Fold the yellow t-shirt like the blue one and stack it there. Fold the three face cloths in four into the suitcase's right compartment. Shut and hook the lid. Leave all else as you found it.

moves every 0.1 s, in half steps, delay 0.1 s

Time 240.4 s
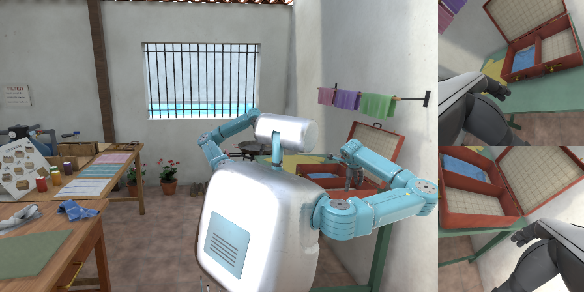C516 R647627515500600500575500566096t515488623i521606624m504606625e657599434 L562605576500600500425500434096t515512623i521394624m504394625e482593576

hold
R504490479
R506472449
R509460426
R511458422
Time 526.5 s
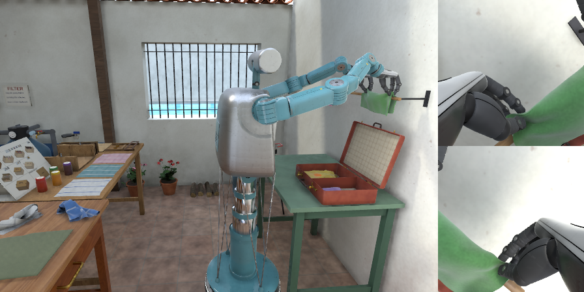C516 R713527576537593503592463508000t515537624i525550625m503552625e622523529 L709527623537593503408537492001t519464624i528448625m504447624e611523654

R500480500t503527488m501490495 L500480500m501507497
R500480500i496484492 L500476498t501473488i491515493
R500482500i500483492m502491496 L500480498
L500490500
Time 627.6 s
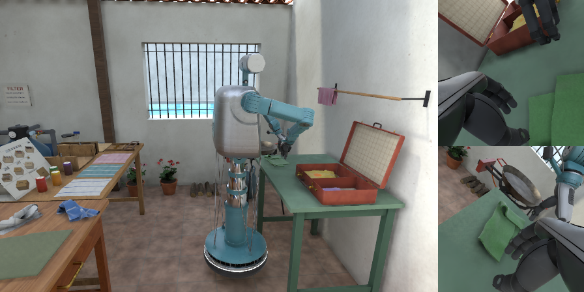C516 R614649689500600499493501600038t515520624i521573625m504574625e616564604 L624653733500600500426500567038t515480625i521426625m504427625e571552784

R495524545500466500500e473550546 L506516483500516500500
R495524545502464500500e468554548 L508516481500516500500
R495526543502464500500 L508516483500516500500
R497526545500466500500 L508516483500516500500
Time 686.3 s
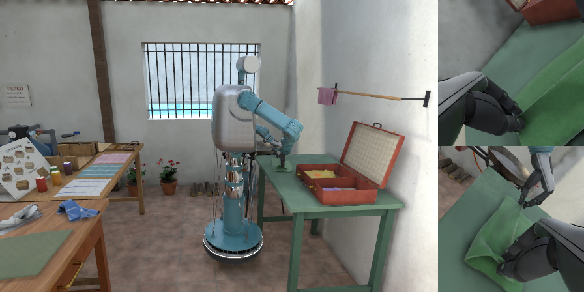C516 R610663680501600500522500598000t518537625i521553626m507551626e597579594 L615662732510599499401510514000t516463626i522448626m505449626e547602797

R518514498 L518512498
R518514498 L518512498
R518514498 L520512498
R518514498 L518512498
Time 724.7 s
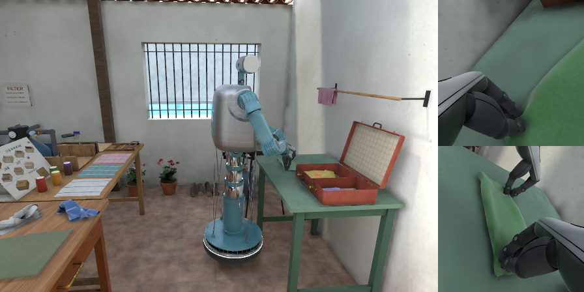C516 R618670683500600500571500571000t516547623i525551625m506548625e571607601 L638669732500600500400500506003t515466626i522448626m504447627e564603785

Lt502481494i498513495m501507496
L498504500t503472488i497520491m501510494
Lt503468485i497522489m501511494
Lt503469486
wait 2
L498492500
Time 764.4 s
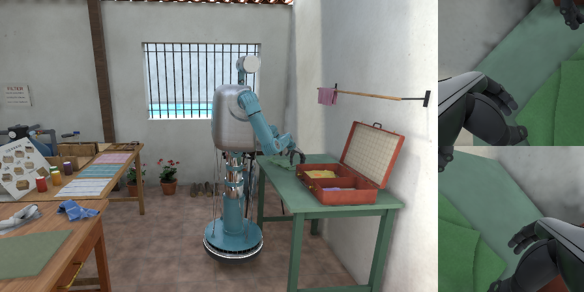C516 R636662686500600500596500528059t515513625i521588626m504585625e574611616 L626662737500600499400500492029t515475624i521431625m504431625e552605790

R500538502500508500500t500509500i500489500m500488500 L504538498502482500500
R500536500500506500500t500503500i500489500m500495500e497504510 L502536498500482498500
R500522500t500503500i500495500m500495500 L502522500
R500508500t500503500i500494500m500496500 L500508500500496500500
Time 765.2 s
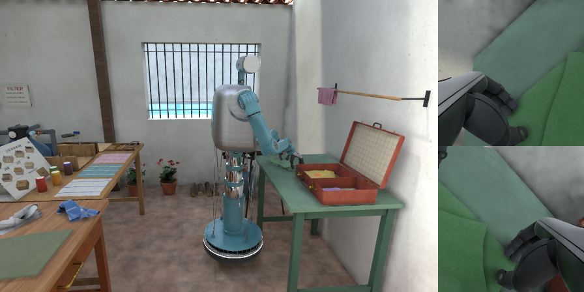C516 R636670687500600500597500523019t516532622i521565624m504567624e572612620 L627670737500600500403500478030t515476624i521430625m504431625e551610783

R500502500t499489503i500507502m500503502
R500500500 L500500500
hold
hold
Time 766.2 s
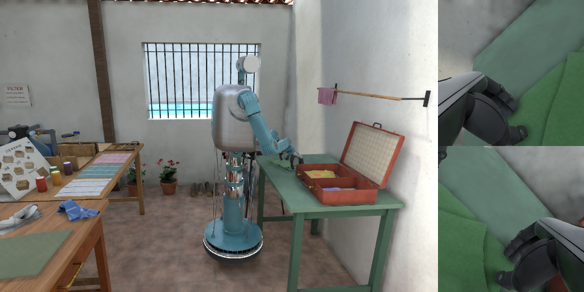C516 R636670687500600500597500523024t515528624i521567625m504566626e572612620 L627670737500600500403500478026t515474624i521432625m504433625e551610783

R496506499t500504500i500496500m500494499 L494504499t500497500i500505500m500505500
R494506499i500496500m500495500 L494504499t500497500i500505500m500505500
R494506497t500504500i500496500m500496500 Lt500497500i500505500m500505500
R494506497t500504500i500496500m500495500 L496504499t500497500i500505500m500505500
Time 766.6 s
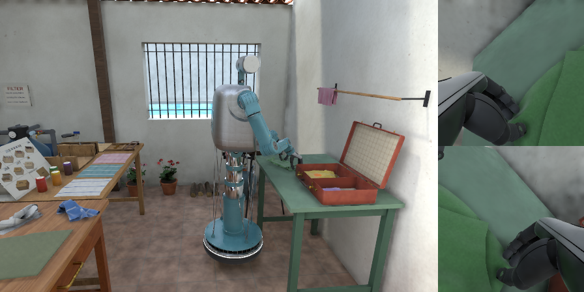C516 R635670687500600500597500523014t515532624i521562625m504559625e571613619 L626670736500600500402500478016t515470624i521438625m504439625e550610783

R494506497t500504500i500495500m500495500 L494504499t500497500i500505500m500505500
R494506497t500505500i500495500m500495500 L494504499t500496500i500506500m500505500
R494508497t500505500i500495500m500495500 L494504499t500496500i500506500m500505500
Rt500505500i500495500m500495500 Lt500496500i500506499m500505500
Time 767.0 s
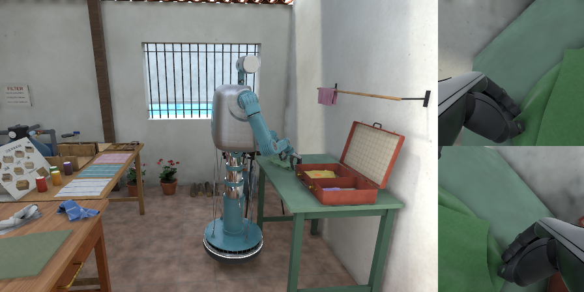C516 R634670686501600500597499523004t515536625i521557625m504554625e571613619 L625670736500600500402500478006t515466624i521444626m504445625e549610783

R496508499t500506500i500494500m500494500 L496506499t500496500i500507499m500505500
R496508499t500502499i500493499m500499499 L498506500t500495500i500507499m500506500
R496508499t500510497i500494498m501495498 Lt500494498i500505498m500503498
R496508499t501521493i499487495m501491496 Lt501482494i499512495m500507496
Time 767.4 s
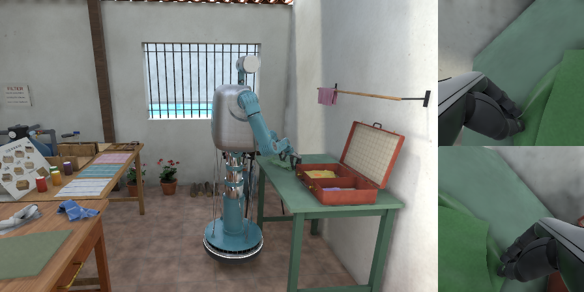C516 R634670686501600500597499523001t515536626i521553626m504552627e571613619 L624670736501600500402500478002t515465625i521448626m504449626e549610783

Rt503531488i498482492m501488495 Lt503471489i498518492m501510495
Rt503533486i498480491m501487494 Lt503468487i498519491m501511495
Rm501488493 L498504500
hold
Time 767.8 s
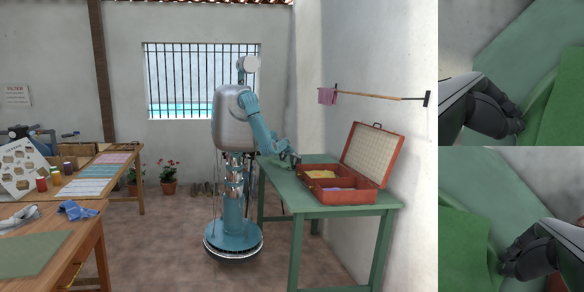C516 R634670686501600500597499523000t516539625i521552626m504551627e571613619 L624670736500600500402500478000t516464625i521450626m504450626e549610783

Rm500487493
Li498521490
R498504498 L498502500
R498496498t503531486 L500492502
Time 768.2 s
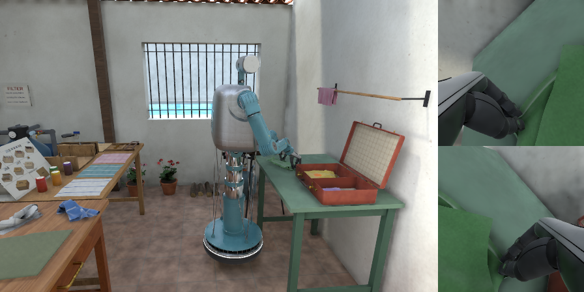C516 R634670686501600500597499523000t515539625i520552626m502549626e571613619 L624670736500600500402500478000t516464625i521449626m503451626e549610783

R498486496 L500484502
R500480498498502502500 L502478502
R500476500 L502476502
R498474500500504500500 L504474503500502500500
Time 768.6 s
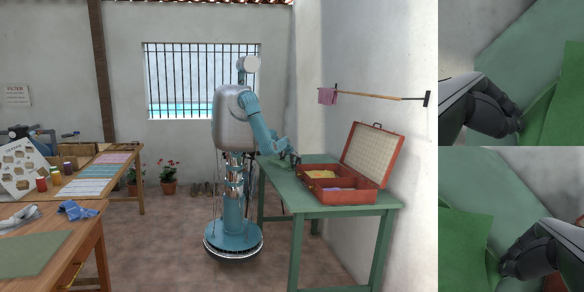C516 R633667686500600500597500523000t515539625i520552626m502549626e571613618 L624667736500600500403500478000t516464625i521449626m503451626e549610784

R498474498500504500500 L504472501500504500500
R498474498500504500500t503531486 L504472500500504500500
R498472500500506500500 L504472500500504500500
R498472500500506500500 L504472501500506500500
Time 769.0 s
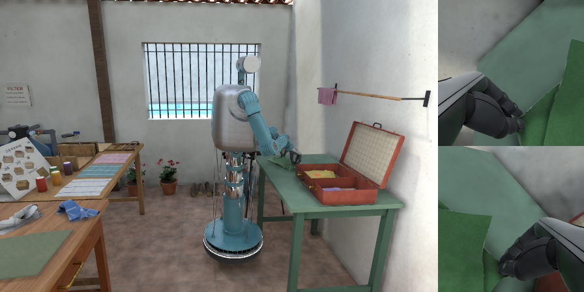C516 R633662686500600500598500520000t515540625i520552626m502549626e571613618 L625661736500600500402500480000t516464625i521449626m503451626e550609785

R498476500 L502478502
R498486500500502500500 L502488500
hold
hold
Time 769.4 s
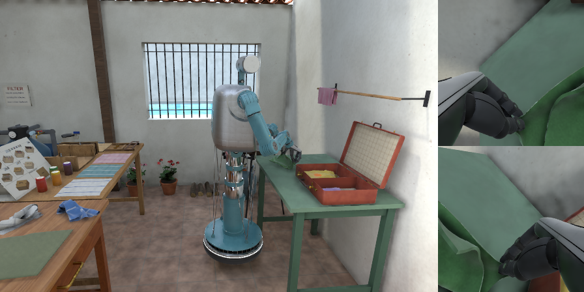C516 R632657686500600500598500517000t515540625i520552626m502549626e571613618 L625657737500600500402500482000t516464625i521449626m503451626e551608787

hold
L500500500
hold
hold
R502478500500502500500 L504476501500504500500
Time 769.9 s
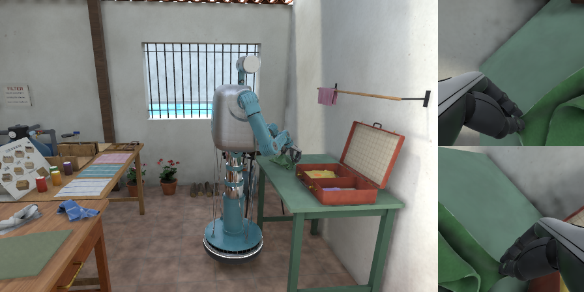C516 R632657686500600500599500517000t515540625i520552626m502549626e571613618 L626657737500600500402500482000t516464625i521449626m503451626e551608787

R502454500500506500500 L510454501502508502500
R504442501500508500500 L512442501502508502500e526482515
R504442501500508500500e519492510 L510444501500508500500
R504442501498508500500e521490509 L510444503500508500500
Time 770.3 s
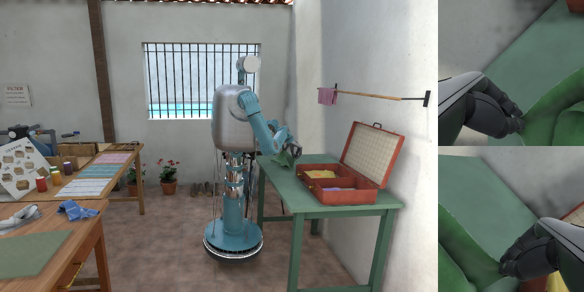C516 R633648686500600500599500513000t515540625i520552626m502549626e573612619 L627648737500600500401500487000t516464625i522449626m503451625e554606788

R504444500498508500500 L512444501500508500500
R510446501 L516444502
R516448502 L518448502
R523448503 L522448501
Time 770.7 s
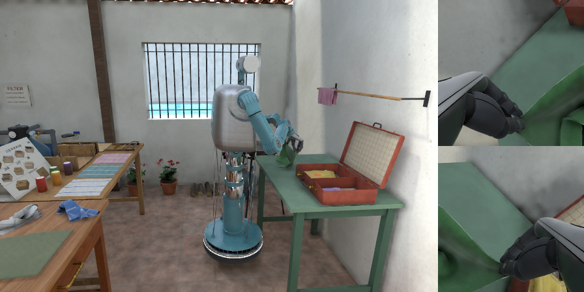C516 R635636686500600500600500509000t515540625i520552626m502549626e577610621 L630636737500600500400500491000t516464625i522449626m503452625e559602790

R523450503 L522448501
R522450501 L520450502
R523450503e541474503 L522452501
R529456505e548464496 L531458504
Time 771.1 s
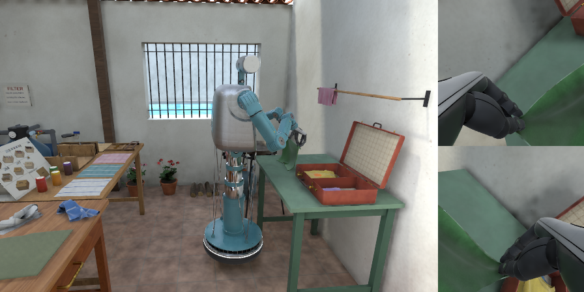C516 R639625687500600500600500509000t515540625i520552626m502549626e583607625 L635625737500600500400500491000t516464625i522449626m503452625e565599789

R539464503e542466501 L539464505
R543468505e539466503 L543468505
R543470505e540462501 L543468505
R543470505e535464504 L543468505
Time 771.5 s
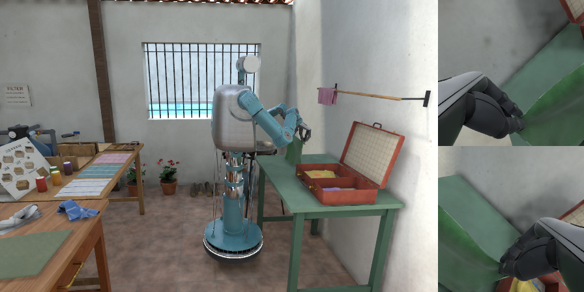C516 R647617687500600499600501509000t515540625i520552626m502549626e592600625 L643617738500600500400500491000t516464625i522449626m503452625e572596787

R543470505e527470509 L543470503
R547478506e527468507 L547480504
R551488506e529464503 L551490506
R553494504e525468505 L553494506
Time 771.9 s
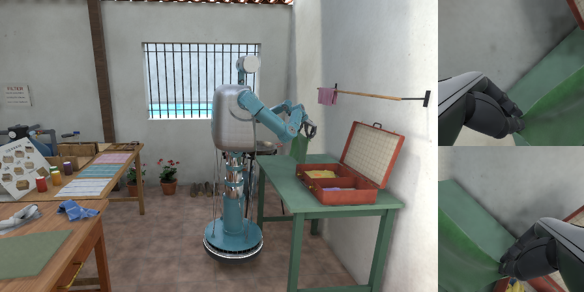C516 R657612688499600499600501509000t515540625i520552626m502549626e599592626 L653612739500600500400500491000t516464625i522449626m503452625e579591784

R549494504 L549494504
R531496504 L531496504
hold
R500500500
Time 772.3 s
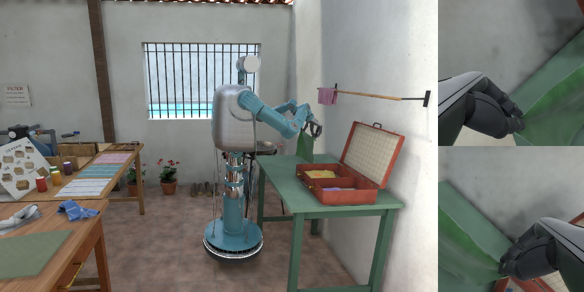C516 R665612689499600499600501509000t515540625i520552626m502549626e603587628 L661611739499600500400499491000t516464625i522449626m503452625e584588781

hold
hold
hold
hold
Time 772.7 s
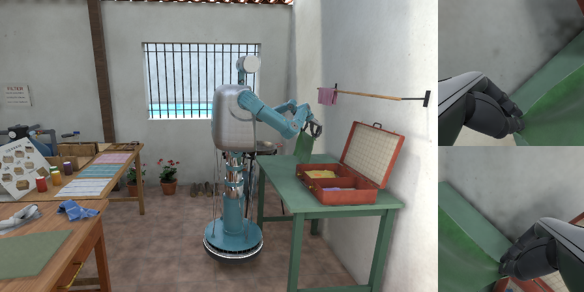C516 R665611689500600500600500509000t515540625i520552626m502549626e603587628 L661611739500600500400500491000t516464625i522449626m503452625e584588781

hold
hold
hold
hold
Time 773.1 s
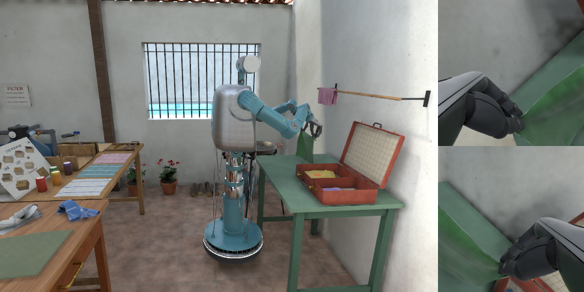C516 R665611689500600499600500509000t515540625i520552626m502549626e603587628 L661611740500600500400500491000t516464625i522449626m503452625e583588781

hold
hold
hold
hold
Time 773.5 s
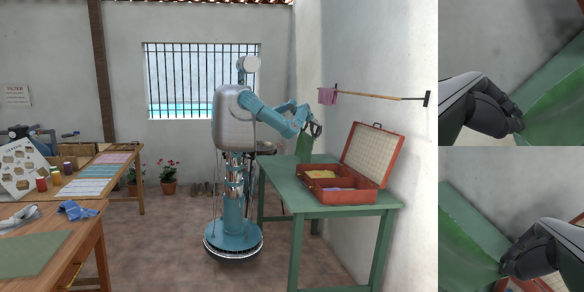C516 R665611689500600499600500509000t515540625i520552626m502549626e603587628 L661611740500600500400500491000t516464625i522449626m503452625e583588781

hold
hold
hold
hold
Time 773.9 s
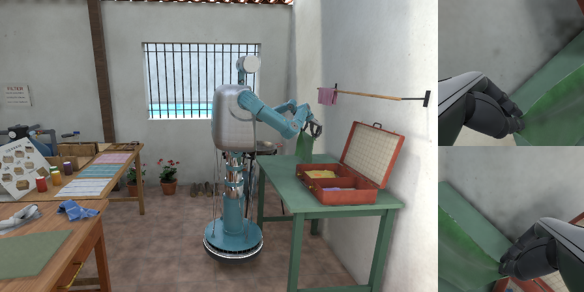C516 R665611689500600499600500509000t515540625i520552626m502549626e603587628 L661611740500600500400500491000t516464625i522449626m503452625e583588781

hold
hold
hold
hold
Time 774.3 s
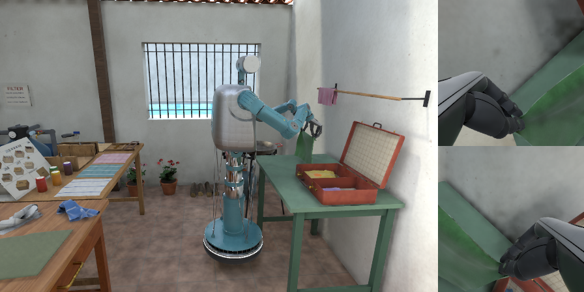C516 R665611689500600499600500509000t515540625i520552626m502549626e603587628 L661611740500600500400500491000t516464625i522449626m503452625e583588781

hold
hold
hold
hold
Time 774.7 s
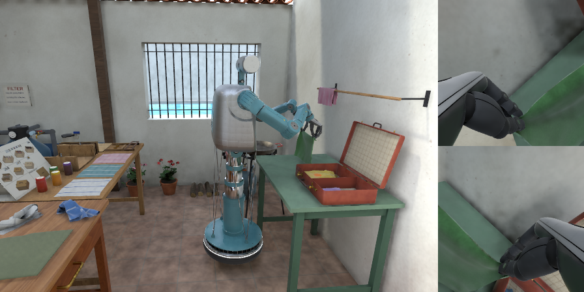C516 R665611689500600499600500509000t515540625i520552626m502549626e603587628 L661611740500600500400500491000t516464625i522449626m503452625e583588781

hold
hold
hold
hold
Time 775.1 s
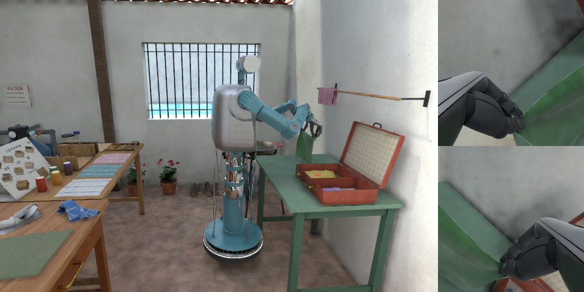C516 R665611689500600499600500509000t515540625i520552626m502549626e603587628 L661611740500600500400500491000t516464625i522449626m503452625e583588781

hold
hold
hold
R498512498 L498512500
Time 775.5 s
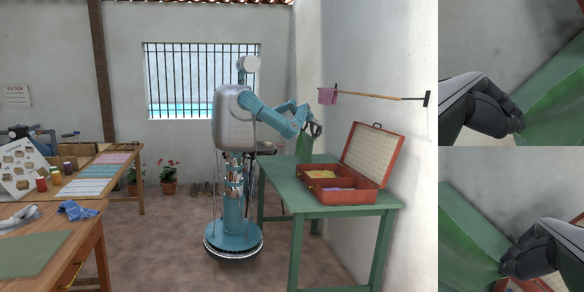C516 R665611689500600499600500509000t515540625i520552626m502549626e603587628 L661611740500600500400500491000t516464625i522449626m503452625e583588781

R498524498502500498500 L496526500
R496532499 L494532501
R494530499 L492530499
R485528496 L484528498
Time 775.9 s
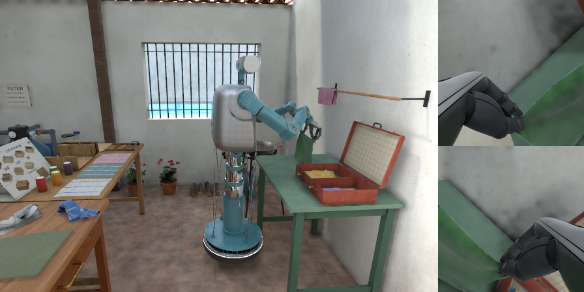C516 R664617689500600500600500509000t515540625i520552626m502549626e602589627 L660616740500600500400500491000t516464625i522449626m503452625e582590781

R475524495 L473526497
R467526496 L468524498
R467526496 L466526498
R467526496 L467526496
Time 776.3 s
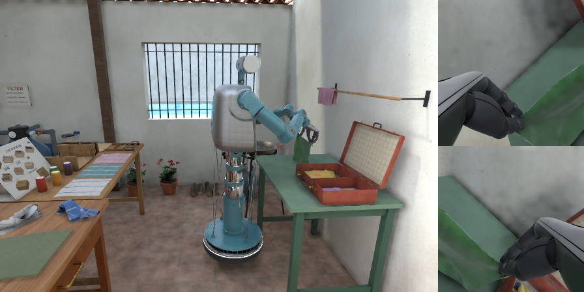C516 R659622688501600500600499509000t515540625i520552626m502549626e598593625 L654622739500600500400500491000t516464625i522449626m503452625e578594783

R467526496 L467526496
R465530496 L465530496e472512516
R461536497 L461536497e470514516
R459538497 L459538497
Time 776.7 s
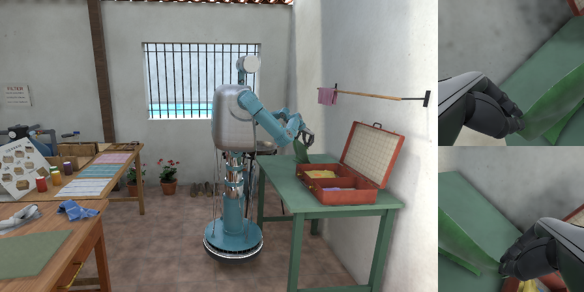C516 R652628687501600500600499509000t515540625i520552626m502549626e594597622 L647628738500600500400500491000t516464625i522449626m503452625e572597785

R459538495 L459538495
R459536495e476516483 L459536495
R459538495e476516483 L459538497
R459538495e474518485 L459538497
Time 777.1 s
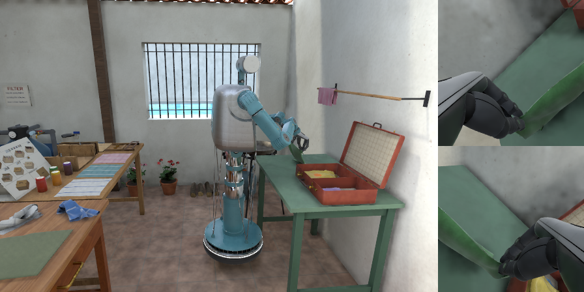C516 R643636687501600500600499509000t515540625i520552626m502549626e588602619 L638636738500600500400500491000t516464625i522449626m503452625e565601788

R457540495e472520487 L457538495
R459538495e472518487 L457538495
R457538495e470516488 L457538495
R457538495e470516488 L457538495
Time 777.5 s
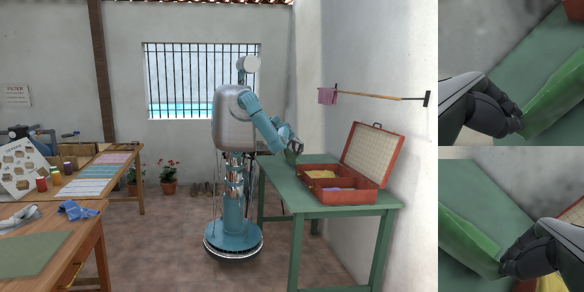C516 R634644686501600500600499509000t515540625i520552626m502549626e582606616 L629644737500600500400500491000t516464625i522449626m503452625e557604790

R457538497e470514490 L457538497
R459534497e472514489 L459534497
R461532495e472512489 L461532495
R461532495e474512489 L459530495
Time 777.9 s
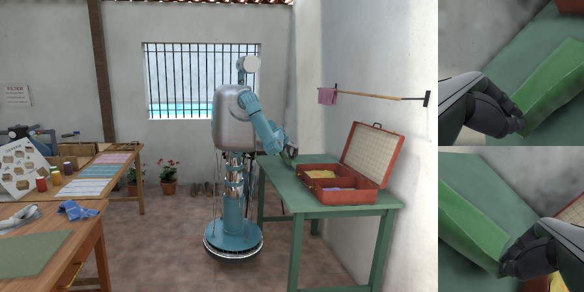C516 R625652685501600500600499509000t515540625i520552626m502549626e576609614 L620652736500600500400500491000t516464625i522449626m503452625e550605791

R461530495 L459530497
R459530497 L461530497
R459530497 L459530497
R455528495 L455528495
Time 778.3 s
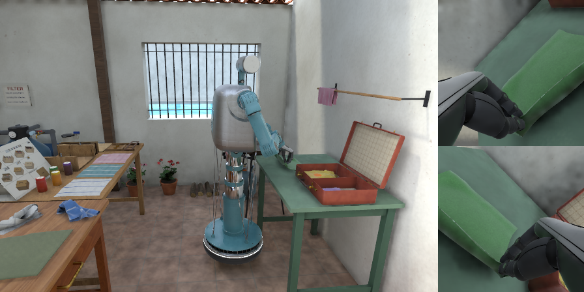C516 R617658685501600500600499509000t515540625i520552626m502549626e570611612 L612658736500600500400500491000t516464625i522449626m503452625e543607792

R451528494 L451528494
R449528494 L449528494
R453526494 L451526494
R471516495 L469516498
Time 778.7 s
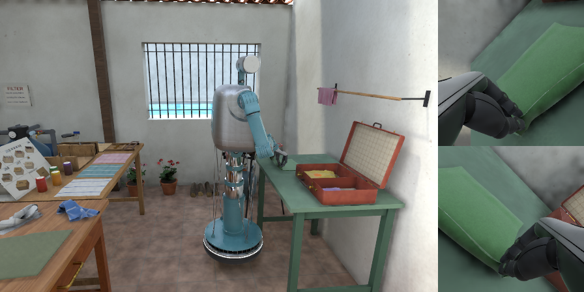C516 R606664684501600500600499509000t515540625i520552626m502549626e563614610 L602664735500600500400500491000t516464625i522449626m503452625e535608792

hold
R498502500
L500500500
R500498500 L500498500
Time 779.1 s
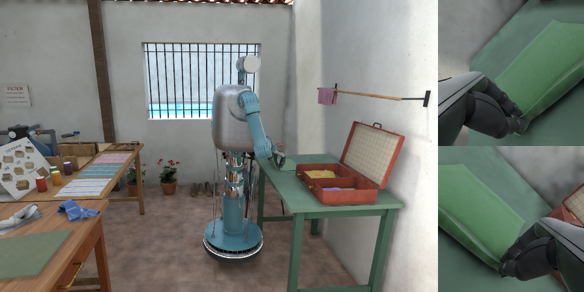C516 R604666683501600500600499509000t515540625i520552626m502549626e561614609 L599665735500600500400500491000t516464625i522449626m503452625e533608792

R506484501e514494498 L506486501
R512470503500498502500 L514472502500498500500
R516462502500496502500 L516464502500496500500e519496504
R516464502498494502500 L516464502500496500500
